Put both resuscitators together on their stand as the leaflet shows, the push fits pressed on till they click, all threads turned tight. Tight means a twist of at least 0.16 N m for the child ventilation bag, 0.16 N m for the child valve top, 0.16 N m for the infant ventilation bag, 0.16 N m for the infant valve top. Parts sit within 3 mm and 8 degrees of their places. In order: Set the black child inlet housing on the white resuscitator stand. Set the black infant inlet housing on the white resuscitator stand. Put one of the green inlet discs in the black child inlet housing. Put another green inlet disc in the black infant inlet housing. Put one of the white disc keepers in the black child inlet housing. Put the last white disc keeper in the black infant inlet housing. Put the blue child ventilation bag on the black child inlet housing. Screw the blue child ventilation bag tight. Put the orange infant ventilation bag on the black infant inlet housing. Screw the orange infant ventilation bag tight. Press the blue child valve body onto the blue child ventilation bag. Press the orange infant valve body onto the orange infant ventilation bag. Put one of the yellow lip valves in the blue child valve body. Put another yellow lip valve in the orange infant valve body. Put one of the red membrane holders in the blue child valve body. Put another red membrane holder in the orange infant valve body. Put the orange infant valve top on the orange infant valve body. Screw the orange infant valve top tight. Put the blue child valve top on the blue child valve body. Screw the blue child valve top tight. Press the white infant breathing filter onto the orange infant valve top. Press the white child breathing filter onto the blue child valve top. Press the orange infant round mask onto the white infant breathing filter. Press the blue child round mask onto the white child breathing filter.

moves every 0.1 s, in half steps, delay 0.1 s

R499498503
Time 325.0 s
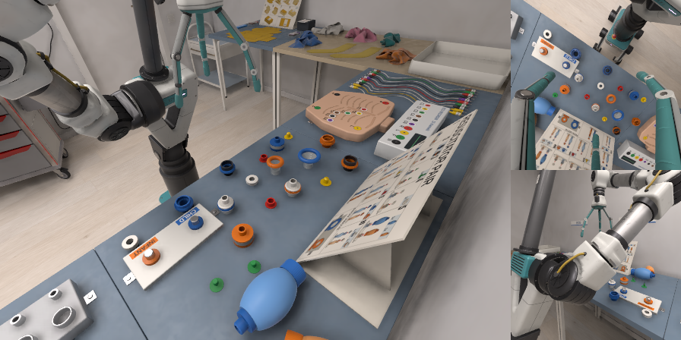C542 R475552382500600500566500575175t500404700i583548700m417548700e404512340

hold
R502500504
R502500504e498500496
Re497496497
Re494494496
Re494492496
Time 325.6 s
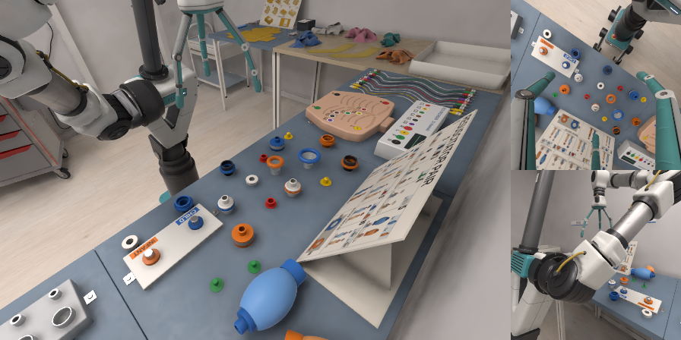C542 R475552382500600500566500575175t500404700i583548700m417548700e404512340

Re493492494
Re493488494
R499500503e491486495
Re490482498
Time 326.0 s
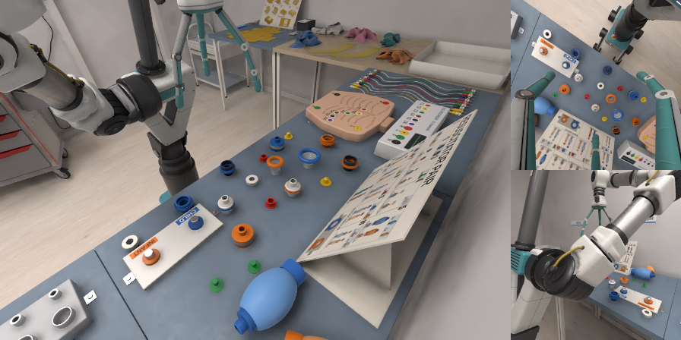C542 R475552382500600500566500576175t500404700i583548700m417548700e403510340

Re490482498
Re490478498
Re490476498
Re488474499
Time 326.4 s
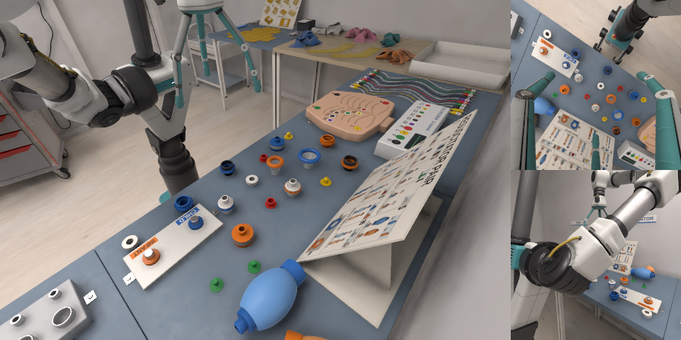C542 R475552382500600500566500576175t500404700i583548700m417548700e401506341

Re488474499
Re488472499
R502500504e488470499
Re488468499
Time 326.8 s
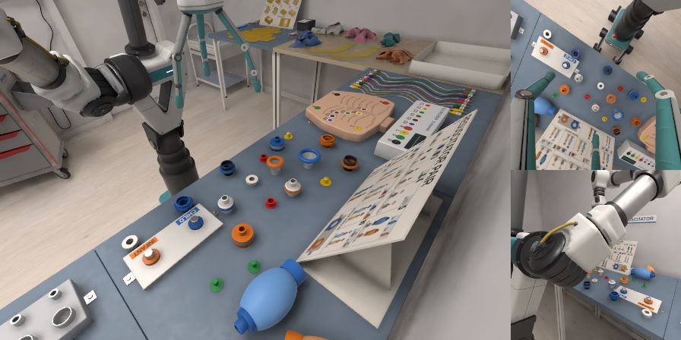C542 R475552382500600500566500575175t500404700i583548700m417548700e399500341

Re490468498
Re490466498
Re490466498
Re490466498
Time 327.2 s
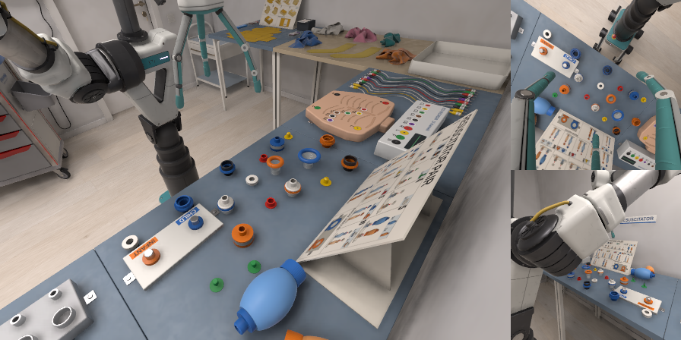C542 R475552382500600500566500576175t500404700i583548700m417548700e398494341

Re490466498
Re492466497
R499498503e492466497
Re494466496
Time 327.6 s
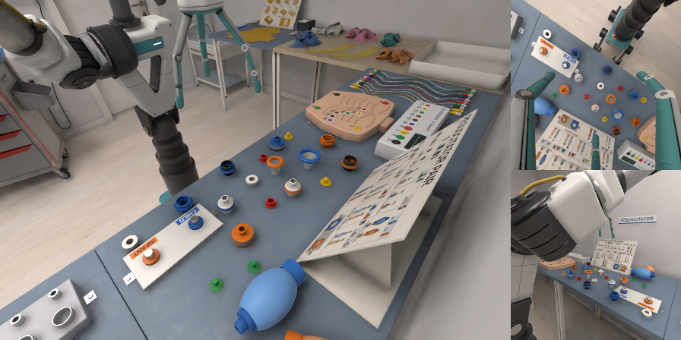C542 R475552382500600500566500576175t500404700i583548700m417548700e396488342

Re494466496
Re497466497
Re497468497
Re498470496
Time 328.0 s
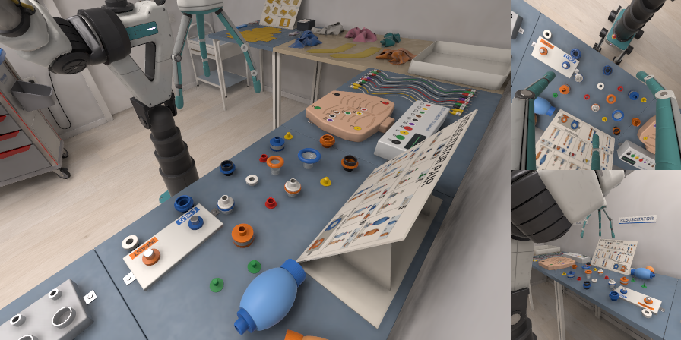C542 R475552382500600500566500575175t500404700i583548700m417548700e396481342

Re497470495
Re499468494
Re500466496
Re500468496
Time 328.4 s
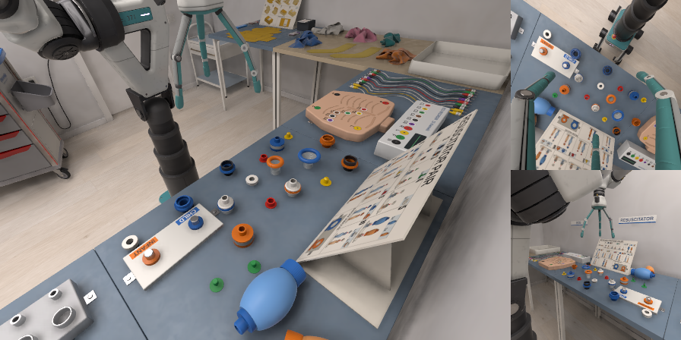C542 R475552382500600500566500575175t500404700i583548700m417548700e396475342

Re502470495
Re501470493
R500496504e503468492
Re504468494
